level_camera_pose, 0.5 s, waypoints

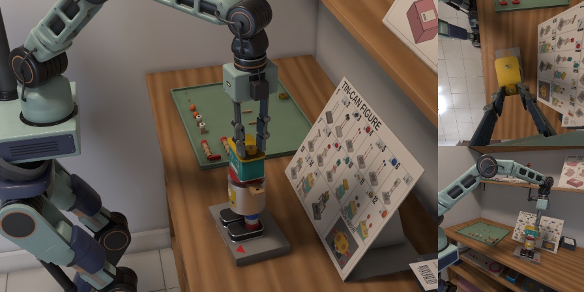R 39 746 1164, 0 100 0, 91 0 41, 35. Base. Camera 1012, -2 54 84, 100 4 0
R510686541500600500591500541035 B500500500

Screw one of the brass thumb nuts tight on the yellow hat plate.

R510687541500600500599500515016
